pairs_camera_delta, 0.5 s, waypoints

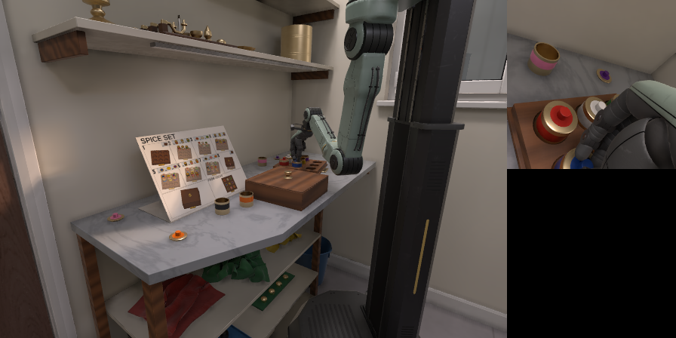R 230 -61 1433, 0 96 26, -23 -26 94, 8, tips 20 40 149, 31 66 149, 8 68 150, -14 52 67. Base. Camera 402, 0 -96 -27

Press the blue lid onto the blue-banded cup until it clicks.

position x=+34 y=-29 z=+18 rotation rx=+0.1 ry=+3.5 rz=+0.8 grip=+21 thumb thumb_x=+0 thumb_y=-10 thumb_z=+0 index index_x=+0 index_y=+14 index_z=+1 middle middle_x=+0 middle_y=+12 middle_z=+0 ring ring_x=+0 ring_y=-3 ring_z=+7 | base forward=+0 left=+0 turn_left=+0.0
